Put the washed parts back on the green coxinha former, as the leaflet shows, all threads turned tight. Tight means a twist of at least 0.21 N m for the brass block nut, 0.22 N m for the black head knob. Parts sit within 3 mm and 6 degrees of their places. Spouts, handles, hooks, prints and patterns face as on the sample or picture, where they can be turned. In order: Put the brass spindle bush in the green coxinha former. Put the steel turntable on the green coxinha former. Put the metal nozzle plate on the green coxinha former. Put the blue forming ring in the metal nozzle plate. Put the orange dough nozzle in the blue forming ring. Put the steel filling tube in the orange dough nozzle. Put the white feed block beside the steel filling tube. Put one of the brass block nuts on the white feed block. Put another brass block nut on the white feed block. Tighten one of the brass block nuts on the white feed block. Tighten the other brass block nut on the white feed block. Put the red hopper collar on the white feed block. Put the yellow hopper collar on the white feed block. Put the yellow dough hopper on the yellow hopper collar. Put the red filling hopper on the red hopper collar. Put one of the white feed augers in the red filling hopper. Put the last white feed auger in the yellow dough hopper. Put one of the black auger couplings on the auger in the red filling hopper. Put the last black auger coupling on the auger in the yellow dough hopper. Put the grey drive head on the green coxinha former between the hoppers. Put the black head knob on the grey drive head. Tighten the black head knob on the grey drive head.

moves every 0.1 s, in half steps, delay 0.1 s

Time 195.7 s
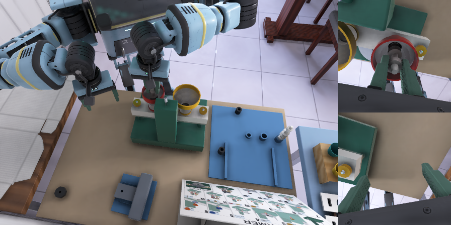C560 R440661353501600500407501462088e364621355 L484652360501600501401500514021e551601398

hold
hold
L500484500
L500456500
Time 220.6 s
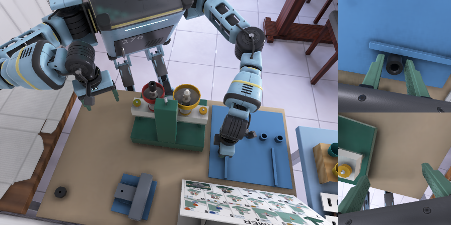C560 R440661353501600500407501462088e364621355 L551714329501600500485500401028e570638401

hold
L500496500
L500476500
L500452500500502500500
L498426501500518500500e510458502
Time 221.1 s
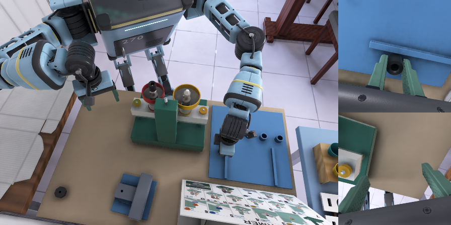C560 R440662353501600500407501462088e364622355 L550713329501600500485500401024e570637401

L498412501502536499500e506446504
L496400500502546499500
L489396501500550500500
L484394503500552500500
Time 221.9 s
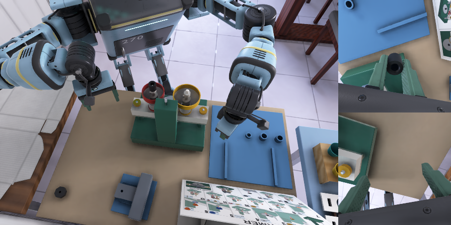C560 R440662353501600500407501462088e364621355 L546672331501600500431501427024e571617403

L455412536500552500500
L448420544502550499500
L441426550503550501500
L436436552501550502500
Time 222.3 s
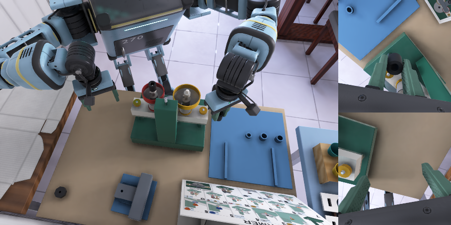C560 R440662353501600500407501462088e364621355 L536653338501600500409501458024e572607406

L431444555500550500500e491466509
L430458553502548499500e486472504
L431470550503544501500e484480499
L444490540501536502500
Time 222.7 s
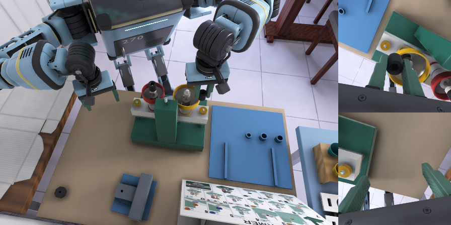C560 R440661353501600500407501462088e364621355 L522641349501600500400501494024e570600407

L460504528500526500500
L480508514500514500500
L494504505
L500500500501500502500
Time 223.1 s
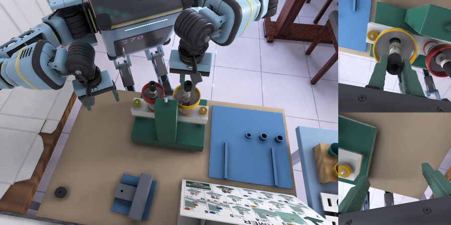C560 R440661353501600500407501462088e364621355 L513640356501600501401501515024e568599407

L500500500
hold
L500504500
L502508499
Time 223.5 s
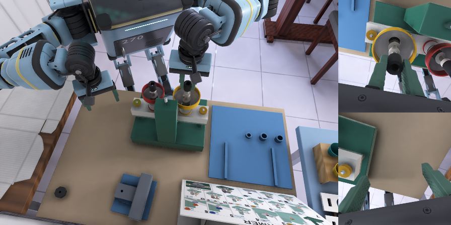C560 R440661353501600500407501462088e364621355 L513640356500600501401500515024e568600407

L502512499
L500512500
L500510500
L500510500
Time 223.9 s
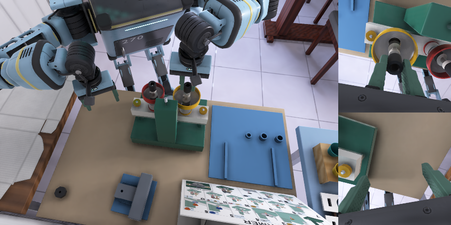C560 R440661353501600500407501462088e364621355 L513642356500600501401500515024e569601407

L500510500
L500512500
L500512500
L500510500
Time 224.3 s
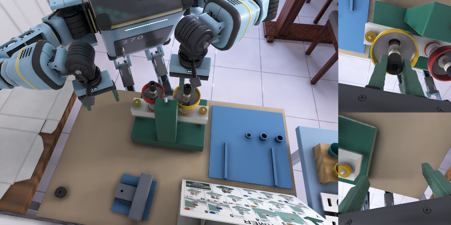C560 R440661353501600500407501462088e364621355 L513645356500600501401500515024e569602406

L500510500
L500510500
L500500500
hold
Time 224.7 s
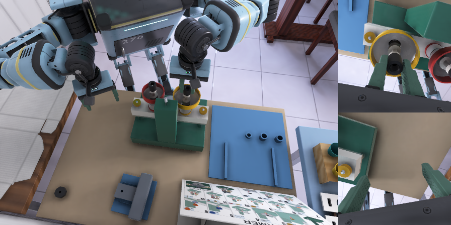C560 R440661353501600500407501462088e364621355 L513646356500600500401500515024e570603406

hold
hold
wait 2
R500500500500500500470 L500500500500500500511
hold
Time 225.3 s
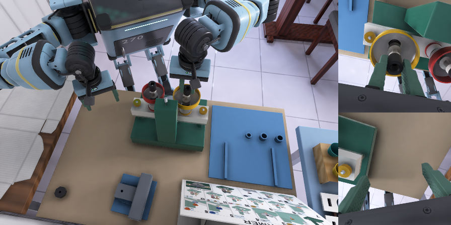C560 R440661353501600500407501462088e364621355 L513646356500600501401500515024e569603406

hold
hold
R501500497 L500498500
R510506475500506500500 L500480500
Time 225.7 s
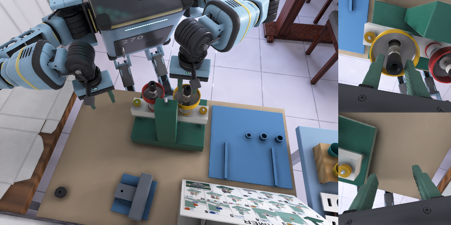C560 R440661353501600500407501462058e364621355 L513646356500600501401500515035e569603406

R523512450500512500500 L503456501500498500500
R534526427500518500500 L522442514500486500500
R540538415500522500500 L546440532500474500500
R543546412500524500500e547514473 L569448549500466500500e552472555
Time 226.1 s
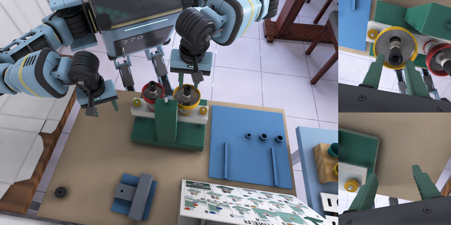C560 R444664344501600500405501470058e369623352 L514638357500600501401500511035e570599408

R543548409498524501500e550514474 L581462559500462500500e565480567
R543550407498522501500e555516476 L585484564500462500500e571496571
R542552410500522500500 L583506560500464500500e568508570
R542552410499524498500 L569524547502468499500
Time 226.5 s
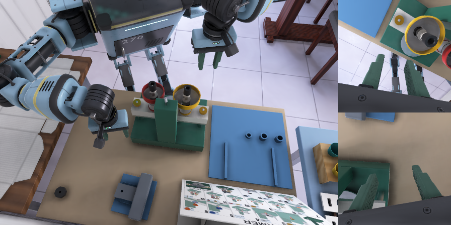C560 R453674325500600500401500486058e380626347 L530630369500600500401500484035e583596421

R542552410497524499500 L547532533502474499500
R543550407497524499500 L524524518
R543550407497524499500 L507510506500496500500
R543548412497522499500 L500502500
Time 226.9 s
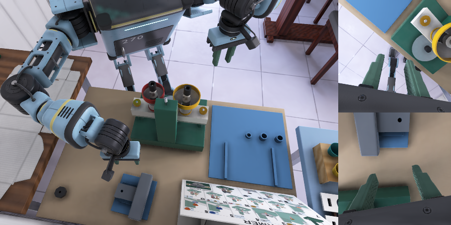C560 R462686305500600500400500504058e395632342 L541635377500600500406500466035e592599431

R539550418498522501500e596516497
R532548432500518500500
R525544449499514498500
R513530472497510499500
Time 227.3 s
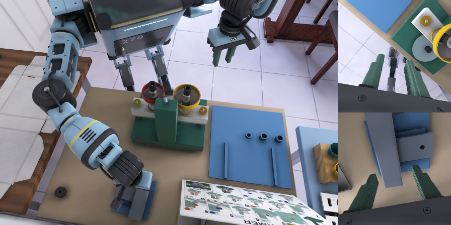C560 R470696288500600500402500519058e415636342 L541635377500600500406500466035e592599431

hold
R501500497
hold
hold
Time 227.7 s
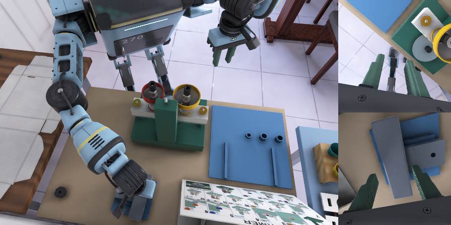C560 R472700285500600499403500523058e421638342 L541635377500600501406500466035e592599431

hold
hold
R496520497e496518497 Le499508498
R496540495e500528500
R496546497e505526502
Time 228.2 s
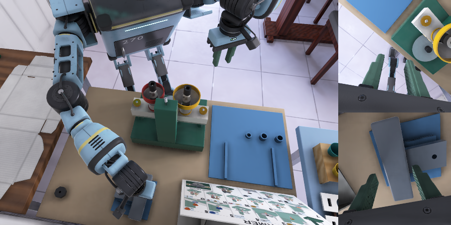C560 R471703285500600499403500523058e421639342 L541636377500600501406500466035e592600431

R501530497 L500496500
R500522500
hold
hold
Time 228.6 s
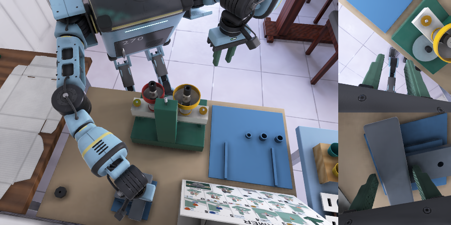C560 R471709284500600499403500523058e422643343 L541635377500600501406500466035e592600431

hold
R501500502500500500460
R500500500500500500460
R500500500500500500460
R500500500500500500460
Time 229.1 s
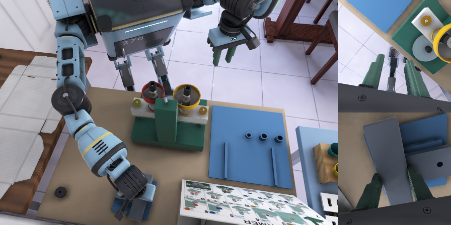C560 R471709284500600499403500523044e422643343 L541635377500600501406500466035e592600431

R500500500500500500490
R500500500500500500490
R500490500500500500490
R500470500
R502444504500492500500
R503422512500478500500
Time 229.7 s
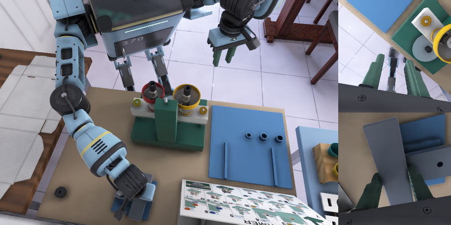C560 R471705284500600499403500523044e421642342 L541635376500600501406500466035e592600431

R506408522500468500500
R510404531500466500500e472450498
R513408536500464500500e479452497
R514410540500464500500e482456500
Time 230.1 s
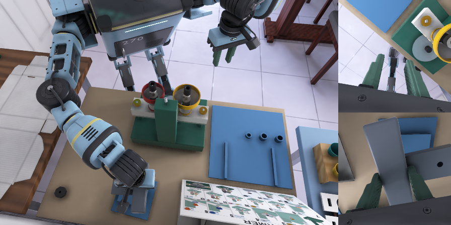C560 R473687289500600499400500500044e416634341 L541635377500600501406500466035e592600431

R513412542500464500500e488458499
R516410543500464500500e493456503
R515416546501464502500e495458504
R517414545500464500500
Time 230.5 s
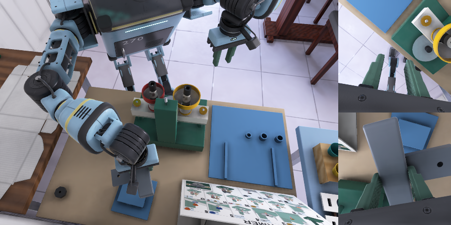C560 R476669298500600499404500473044e413625341 L541635377500600500406500466035e592600431

R514420549501464502500
R518412549500464500500
R518420553500464500500e504460509
R518420553500464500500e504444514
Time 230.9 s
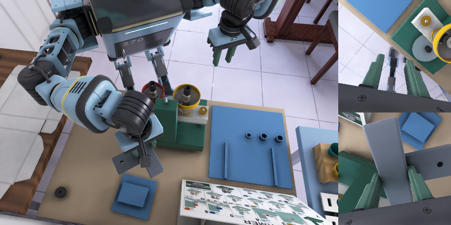C560 R480652308500600500414500449044e413617343 L541635377500600501406500466035e592601431

R519420555500464500500e507430519
R521426559500464500500e508438521
R522426560500464500500e511452519
R523430562498466501500e515450522
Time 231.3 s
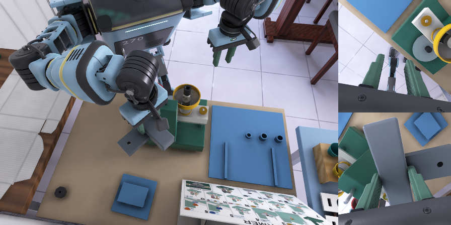C560 R484636320501600500431500427044e414604346 L541635377500600501406500466035e592600431

R525436568498466501500e514450525
R527440571500464500500e517456523
R529450577500464500500e522468518
R532464582500464500500e523476516
